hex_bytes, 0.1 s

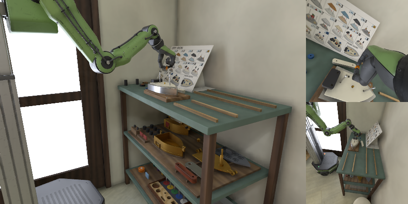R 76 111 1104, 1 99 13, 90 -7 42, 3, tips 18 34 106, 18 58 108, 6 45 65, -10 42 57. Base. Camera 1050, 0 26 97, 100 1 0

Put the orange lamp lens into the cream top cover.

7EF7EF8B3800800800FF0800800800800800800800800800800800800800800800
